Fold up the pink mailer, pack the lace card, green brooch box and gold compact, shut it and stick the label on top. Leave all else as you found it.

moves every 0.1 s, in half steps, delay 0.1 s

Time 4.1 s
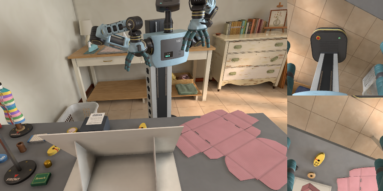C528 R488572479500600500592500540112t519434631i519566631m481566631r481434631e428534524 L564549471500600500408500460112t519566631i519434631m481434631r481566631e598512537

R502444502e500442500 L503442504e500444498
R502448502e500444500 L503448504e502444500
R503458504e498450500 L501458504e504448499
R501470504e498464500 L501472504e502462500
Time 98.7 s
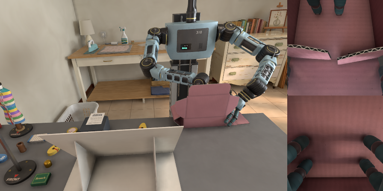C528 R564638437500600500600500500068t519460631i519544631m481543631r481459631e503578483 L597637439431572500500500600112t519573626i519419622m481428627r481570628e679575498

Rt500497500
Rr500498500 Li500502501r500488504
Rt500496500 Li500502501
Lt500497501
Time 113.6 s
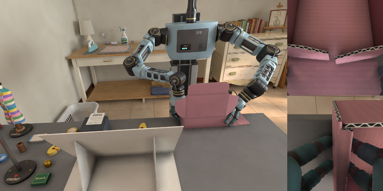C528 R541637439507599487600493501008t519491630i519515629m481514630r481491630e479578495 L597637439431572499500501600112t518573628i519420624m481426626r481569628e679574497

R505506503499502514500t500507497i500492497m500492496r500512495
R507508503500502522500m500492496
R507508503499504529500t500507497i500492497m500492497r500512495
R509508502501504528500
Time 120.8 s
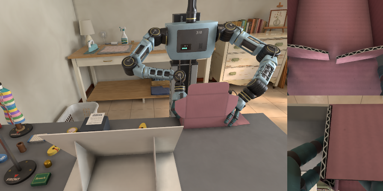C528 R542636440494583444600505497009t519488631i519514630m481521631r481488631e475579499 L597637439431572499500501600112t518573628i519420624m481426626r481569628e679574497

R500506498509500502500m500494500
R499508496521500502500m500494500
R499510496531502502500m500494500
R499512494537502503500m500494500
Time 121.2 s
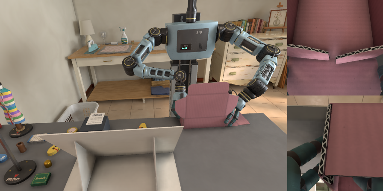C528 R542636439493587451600506497009t519488631i519514629m481514631r481487631e476579497 L597637439431572499500501600112t518573628i519420624m481426626r481569628e679574497

R499514496542502506500m500494500
R499514496545502510500t500503499i500501501m500497498r500505498
R499516496545504512500t500507497i500495499m500492496r500510496
R499516496543502512500t500511495i500491497m500488493r500516493
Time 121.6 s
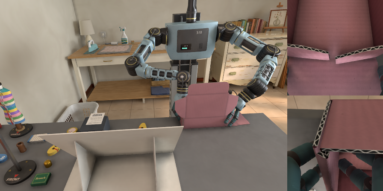C528 R542637439490595470599510498009t519488631i519513629m481511631r481488631e480578493 L597637439431572499500501600112t518573628i519420624m481426626r481569628e679574497

R500514498530502509500i500490497
Ri500493498m500489495
Rm500490496
R498510502504500501500i500494498m500491497
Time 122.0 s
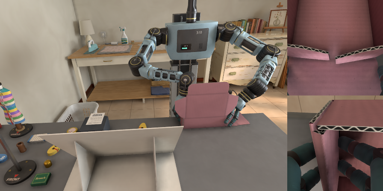C528 R542638439485598485599515498004t519489630i519510628m481509629r481489630e487577489 L597637439431572499500501600112t518573628i519420624m481426626r481569628e679574497

hold
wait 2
R498508502505500503500t500507497i500497499m500494499r500511496
R498506502507500505500t500506498i500499500m500496500r500509497
R500506502508502509500t500505498i500500501m500497500r500507497
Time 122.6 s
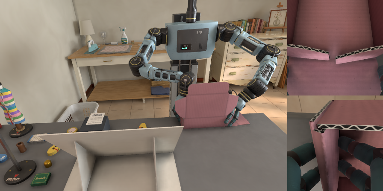C528 R542638439485598485599515499004t519489630i519510628m481510629r481489630e487577489 L597637439431572499500501600112t518573628i519420624m481426626r481569628e679574497

R500506502508502511500t500504499i500501501m500497500r500506498
R500506502508502511500m500497499r500505498
R500506502508500509500i500502501m500498499
Rt500503499r500505499
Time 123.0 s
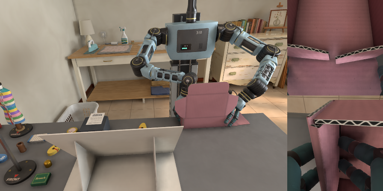C528 R542638438480597489598520498005t519489631i519511628m481511630r481489630e490577487 L597637439431572499500501600112t518573628i519420624m481426626r481569628e679574497

R498506502503500504500i500503502m500499500r500505499
hold
hold
R501502504t500503499i500502501r500503499
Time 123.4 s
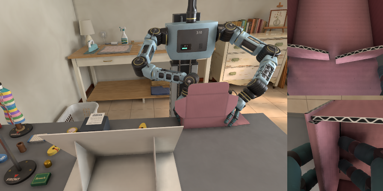C528 R542638438478597491598522499006t519489631i519511629m481511631r481489631e491577486 L597637439431572499500501600112t518573628i519420624m481426626r481569628e679574497

R501500504t500501500i500501501m500499500r500501500
R503498504t500499500i500501500m500501500r500499500
R504498501t500498500i500502500m500502500r500498500
hold
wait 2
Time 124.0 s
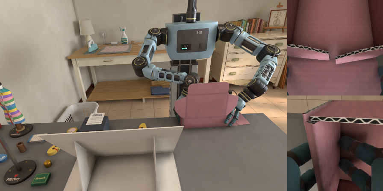C528 R543638439478597491597522499010t519486632i519513629m481513631r481486632e492577486 L597637439431572499500501600112t518573628i519420624m481426626r481569627e680574497

hold
Rt500502499r500502499
Lt500507496
Lt500511494
Rt500502499r500503499 Lt500513492
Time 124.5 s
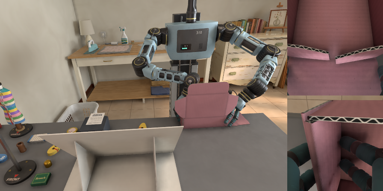C528 R543637439478597491597522499011t519486631i519513629m481514631r481485631e492577486 L597637439431572499500501600112t518574627i519420624m481426626r481569627e679574497

Rm500499499 Lt500509493
Ri500499500 Lt500500499
Lt500494504
hold
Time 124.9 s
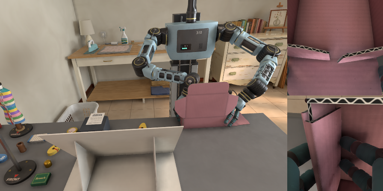C528 R543638439478597491597522499011t519486631i519513629m481514630r481486631e492577486 L597637439431572499499501600112t518586619i519420624m481427626r481570627e679574497

Rt500503500
Rt500503500r500504499
Rt500503499m500499500r500504498
R500500502
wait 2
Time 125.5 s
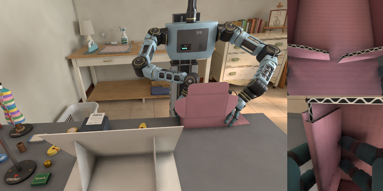C528 R543638439478597491597522499010t519487631i519513629m481513630r481486631e492577486 L597637439431572499499501600112t518580624i519420624m481427626r481570627e679574497

Lt500492505
Lt500485508
Rm500499500r500504499
Lt501490505i500509505
Rt500503499 Lt501496502i501510506m499506503r500493503
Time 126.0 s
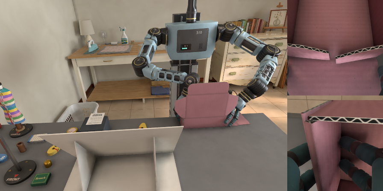C528 R543638439478597491597522499010t519487631i519513629m481513630r481486631e492577486 L597637439430572500500500600112t519572629i519420624m481427626r481569628e679574497

Li501511506m499505503r500492503
Lt501497501i501510505m499505502
Rr500505499
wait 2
Rr500505498
hold
Rt500504499
hold
Lt499498501
Rt500503498
Lt498497502
Lt499496503
Rt500503499 Lt500494503
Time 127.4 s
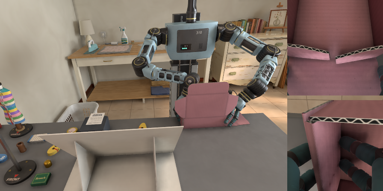C528 R543638439478597491597522499010t519487631i519513629m481513630r481487631e492577486 L597637439431572500500500600112t518573628i519421624m481427626r481569628e679574497

Rm500499499 Lt501493503
hold
hold
Rr500504498
hold
Rm500499500
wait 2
Lt501501499
Lt502502498
hold
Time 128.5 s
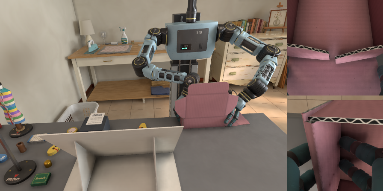C528 R543638439478597491597522499010t519487631i519513629m481513630r481486631e492577486 L597637439431572500500500600112t518573628i519420624m481427626r481569628e679574497

hold
Lt501498502
Rt500503500 Lt500496503
hold
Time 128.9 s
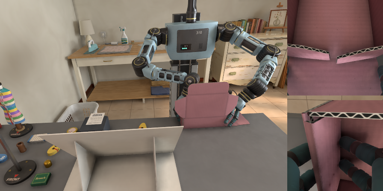C528 R543638439478597491597522499010t519487631i519513629m481513630r481486631e492577486 L597637439431572499500501600112t520575627i519421624m481427626r481569628e679574497

Rm500500501
Lt498496502
hold
Rt500503499
Rr500505499 Lt500497501
Rm500499499
Lt500497501
R500498502497500494500t500502498i500501499m500500499r500504498
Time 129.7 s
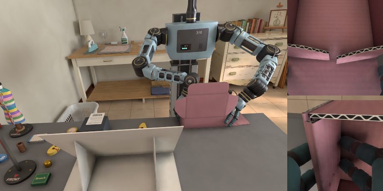C528 R543638439478597491597522499009t519487632i519513629m481513631r481487631e492577486 L597637439431572500500500600112t518574627i519421624m481427626r481569628e679574497

R499494504491498483500m500501499
R499490504489496472500r500503498
R497486505491496465500t500502499
R496484503495496462500
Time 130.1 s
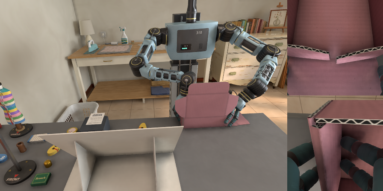C528 R543637439487598487599513499011t519487630i519514628m481514630r481486631e488577488 L597637439431572500500500600112t518574627i519421624m481427626r481569628e679574497

R496482503499496462500t500501500i500499501
R496484501498496468500m500499500r500503499
Ri500498500
hold
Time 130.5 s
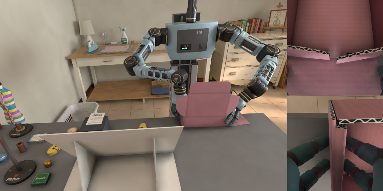C528 R543634439508599486600493501013t519486631i519515629m481515630r481486631e479577494 L597637439430572500500500600112t517574627i519420624m481427626r481569628e680574497

hold
R500498502i500497499m500498500
hold
Rt500502499i500501501m500499500
R498506502501500496500t500505498i500497500m500494498r500507498
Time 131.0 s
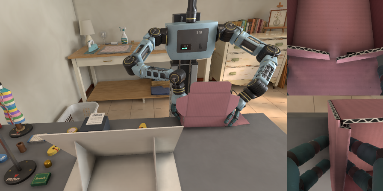C528 R542634439509599486600491502012t519486631i519514629m481514630r481486631e478577495 L597637439430572499500500600112t517574627i519420624m481427626r481569628e680574497

R498514502500498492500t500508497i500492498m500490496r500512496
R496516503500498490500t500510496i500489496m500487495r500514494
R498512502t500510496i500489496m500488495r500515494
Rt500510496i500491496m500489495r500516493
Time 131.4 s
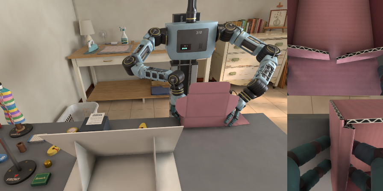C528 R542636439512598486599488502006t519489630i519511629m481510629r481489630e477578496 L597637439430572500500500600112t517574627i519421624m481427626r481569628e680574497

R500502502i500490495m500488494r500516492
R502502502500502512500
R504504501500504524500e529494472
R506506501501506536500
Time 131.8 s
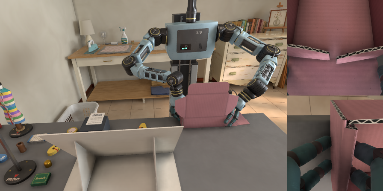C528 R542637439512598486599488502004t519490630i519511628m481510629r481489630e477578496 L597637439431572500500500600112t518574627i519421624m481427626r481569628e679574497

R508506500499506541500
R508508500500506545500
R506508501500506543500
R504508501500504533500i500492497m500490496
